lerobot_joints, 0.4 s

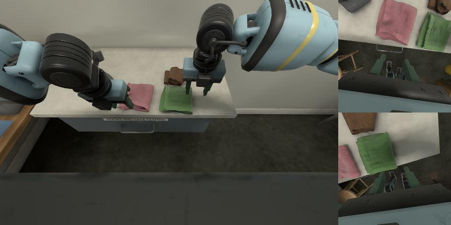R joints 124 29 -91 104 -92 89 -99, 500 -97 910, 9 -1 -100, -9 -100 0, 51. L joints 123 47 -91 129 79 -82 77, 443 156 904, 25 -11 -96, -10 -99 8, 49. Torso joints 363. Base. Head 0 58. Camera 195 0 1250, 53 0 -85, 0 -100 0
{"right_j1.pos": 123.7, "right_j2.pos": 28.7, "right_j3.pos": -90.6, "right_j4.pos": 104.3, "right_j5.pos": -91.9, "right_j6.pos": 89.4, "right_j7.pos": -99.3, "right_grip.pos": 46, "left_j1.pos": 122.6, "left_j2.pos": 47.5, "left_j3.pos": -90.8, "left_j4.pos": 129.0, "left_j5.pos": 78.6, "left_j6.pos": -81.6, "left_j7.pos": 77.2, "left_grip.pos": 44, "t1.pos": 363.1, "forward.pos": 0.0, "left.pos": 0.0, "turn_left.pos": 0.0, "pan.pos": -0.1, "tilt.pos": 57.9}

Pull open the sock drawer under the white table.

{"right_j1.pos": 123.6, "right_j2.pos": 28.7, "right_j3.pos": -90.6, "right_j4.pos": 104.1, "right_j5.pos": -91.9, "right_j6.pos": 89.4, "right_j7.pos": -99.4, "right_grip.pos": 46, "left_j1.pos": 122.6, "left_j2.pos": 47.5, "left_j3.pos": -90.8, "left_j4.pos": 128.9, "left_j5.pos": 78.6, "left_j6.pos": -81.5, "left_j7.pos": 77.1, "left_grip.pos": 44, "t1.pos": 363.1, "forward.pos": -26.2, "left.pos": 4.2, "turn_left.pos": 0.0, "pan.pos": -0.1, "tilt.pos": 57.9}
